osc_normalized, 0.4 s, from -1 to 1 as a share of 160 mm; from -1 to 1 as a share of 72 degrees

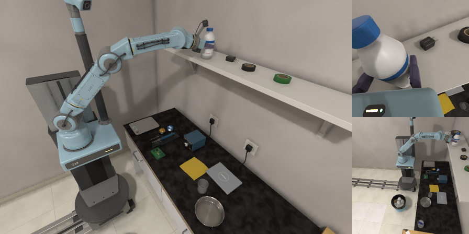R 312 732 719, 21 95 -25, 97 -22 -1, 72. Camera 966 72 919, -67 46 -59, 55 83 2

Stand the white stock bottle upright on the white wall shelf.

[-0.043, -0.296, 0.015, 0.000, 0.000, 0.000, -1.00]
